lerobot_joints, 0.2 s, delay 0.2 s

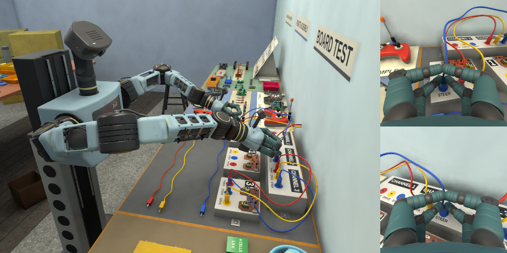R joints 112 20 -117 79 -132 32 -13, 718 -24 112, 86 30 -40, 33 -94 0, 0, tips 19 -4 109, 19 8 109, -19 9 131, -19 -8 131. L joints 112 76 -116 125 -153 38 -14, 584 249 82, 92 -18 -35, -18 -98 4, 0, tips 19 4 109, 19 -8 109, -19 -8 131, -19 9 131. Torso joints 483. Base. Camera 612 -814 539, -21 88 -43, 97 22 -1
{"right_j1.pos": 112.1, "right_j2.pos": 20.3, "right_j3.pos": -116.8, "right_j4.pos": 79.4, "right_j5.pos": -131.9, "right_j6.pos": 31.9, "right_j7.pos": -13.4, "right_grip.pos": 0, "right_thumb_x.pos": 18.6, "right_thumb_y.pos": -4.2, "right_thumb_z.pos": 109.3, "right_index_x.pos": 18.6, "right_index_y.pos": 8.2, "right_index_z.pos": 109.1, "right_middle_x.pos": -18.6, "right_middle_y.pos": 8.7, "right_middle_z.pos": 130.7, "right_ring_x.pos": -18.6, "right_ring_y.pos": -7.6, "right_ring_z.pos": 130.6, "left_j1.pos": 111.8, "left_j2.pos": 75.8, "left_j3.pos": -115.8, "left_j4.pos": 125.4, "left_j5.pos": -153.5, "left_j6.pos": 38.4, "left_j7.pos": -13.5, "left_grip.pos": 0, "left_thumb_x.pos": 18.6, "left_thumb_y.pos": 4.3, "left_thumb_z.pos": 109.3, "left_index_x.pos": 18.6, "left_index_y.pos": -8.0, "left_index_z.pos": 109.2, "left_middle_x.pos": -18.6, "left_middle_y.pos": -7.7, "left_middle_z.pos": 130.7, "left_ring_x.pos": -18.6, "left_ring_y.pos": 8.7, "left_ring_z.pos": 131.2, "t1.pos": 482.8, "forward.pos": 0.0, "left.pos": 0.0, "turn_left.pos": 0.0}

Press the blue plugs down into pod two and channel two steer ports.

{"right_j1.pos": 110.4, "right_j2.pos": 19.3, "right_j3.pos": -117.0, "right_j4.pos": 77.4, "right_j5.pos": -132.5, "right_j6.pos": 31.1, "right_j7.pos": -13.3, "right_grip.pos": 0, "right_thumb_x.pos": 18.6, "right_thumb_y.pos": -3.1, "right_thumb_z.pos": 107.6, "right_index_x.pos": 18.6, "right_index_y.pos": 5.2, "right_index_z.pos": 107.3, "right_middle_x.pos": -18.6, "right_middle_y.pos": -5.5, "right_middle_z.pos": 123.7, "right_ring_x.pos": -18.6, "right_ring_y.pos": 2.5, "right_ring_z.pos": 125.0, "left_j1.pos": 110.1, "left_j2.pos": 74.6, "left_j3.pos": -116.0, "left_j4.pos": 123.9, "left_j5.pos": -155.2, "left_j6.pos": 37.7, "left_j7.pos": -11.8, "left_grip.pos": 0, "left_thumb_x.pos": 18.6, "left_thumb_y.pos": 3.2, "left_thumb_z.pos": 107.9, "left_index_x.pos": 18.6, "left_index_y.pos": -5.5, "left_index_z.pos": 107.7, "left_middle_x.pos": -18.6, "left_middle_y.pos": 1.4, "left_middle_z.pos": 125.5, "left_ring_x.pos": -18.6, "left_ring_y.pos": -1.1, "left_ring_z.pos": 125.7, "t1.pos": 481.2, "forward.pos": 0.1, "left.pos": -0.1, "turn_left.pos": 0.0}
